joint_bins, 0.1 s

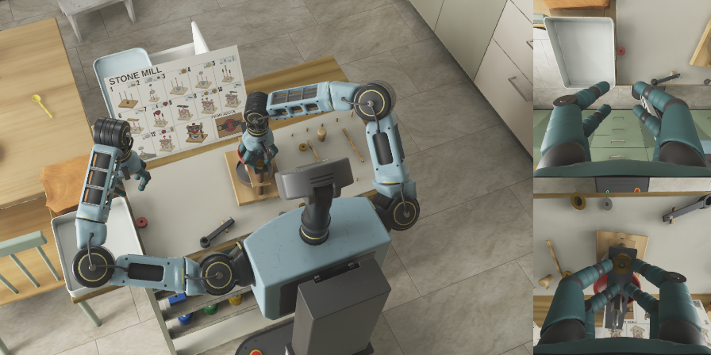R joints 137 8 -127 95 -41 67 151, 429 -6 194, 0 0 -100, 0 100 0, 21, tips 18 -19 131, 19 19 131, -19 9 128, -19 -10 128. L joints 122 73 -91 103 -73 116 -55, 403 360 300, 0 -1 -100, 0 -100 1, 31, tips 19 23 131, 19 -24 131, -19 -24 131, -19 24 131. Torso joints 715. Base. Camera -532 362 1649, 51 -21 -83, -37 -93 1

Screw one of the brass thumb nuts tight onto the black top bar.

129 128 127 128 129 127 133 15 128 127 129 128 129 129 128 130 129 128 126 129 128 128 128 128 128 128 128 72 128 128 128 128 128 128 128 128 128 128 128 128 128 128 128 128
